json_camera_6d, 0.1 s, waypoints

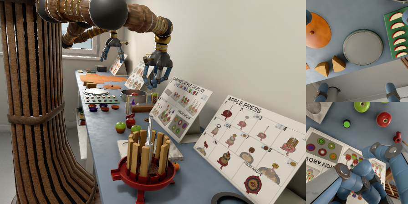R 15 -78 1074, -12 92 37, -13 -38 91, 0, tips 0 34 121, 27 0 179, 0 27 179, 18 0 147. L -336 -355 1796, -9 96 28, 72 25 -65, 195, tips 0 110 179, 110 0 179, 0 -110 179, -110 0 179. Base. Camera 479, 9 -96 -28
{"right": {"position": [0.015, -0.078, 1.074], "rotation": [-0.984, -0.066, -0.165, -0.127, -0.385, 0.914], "gripper": 0.000, "thumb": [0.000, 0.034, 0.121], "index": [0.027, 0.000, 0.179], "middle": [0.000, 0.027, 0.179], "ring": [0.018, 0.000, 0.147]}, "left": {"position": [-0.336, -0.355, 1.796], "rotation": [0.689, -0.143, 0.711, 0.719, 0.254, -0.646], "gripper": 0.195, "thumb": [0.000, 0.110, 0.179], "index": [0.110, 0.000, 0.179], "middle": [0.000, -0.110, 0.179], "ring": [-0.110, 0.000, 0.179]}, "base": [0.000, 0.000, 0.000]}

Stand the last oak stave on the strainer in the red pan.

{"right": {"position": [0.013, -0.103, 1.197], "rotation": [-0.996, -0.078, -0.032, 0.001, -0.386, 0.922], "gripper": 0.001, "thumb": [0.000, 0.034, 0.120], "index": [0.027, -0.001, 0.179], "middle": [0.000, 0.026, 0.179], "ring": [0.018, 0.000, 0.146]}, "left": {"position": [-0.336, -0.353, 1.796], "rotation": [0.689, -0.143, 0.710, 0.719, 0.253, -0.647], "gripper": 0.195, "thumb": [0.000, 0.110, 0.179], "index": [0.110, 0.000, 0.179], "middle": [0.000, -0.110, 0.179], "ring": [-0.110, 0.000, 0.179]}, "base": [0.000, 0.000, 0.000]}
